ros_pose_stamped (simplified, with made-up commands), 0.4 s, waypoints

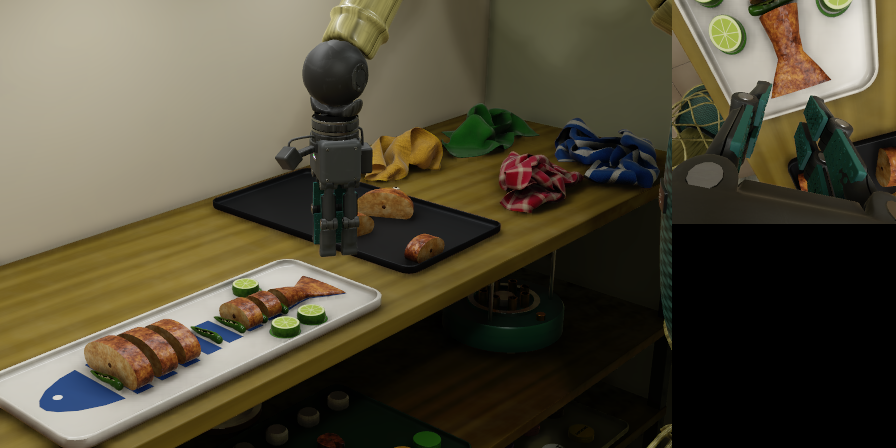R 625 -63 90, 0 0 -100, 40 -92 0, 36. Base. Camera 353 1331 656, 18 -92 -36, -98 -19 0
pose: {position: {x: 0.6247, y: -0.0629, z: 0.0896}, orientation: {x: -0.979, y: -0.202, z: -0.001, w: 0.002}}
gripper: {position: 0.0364}
base: {forward: 0.0000, left: 0.0000, turn_left: 0.000}

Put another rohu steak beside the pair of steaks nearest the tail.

pose: {position: {x: 0.5315, y: -0.1958, z: 0.0785}, orientation: {x: -0.902, y: -0.431, z: -0.001, w: 0.000}}
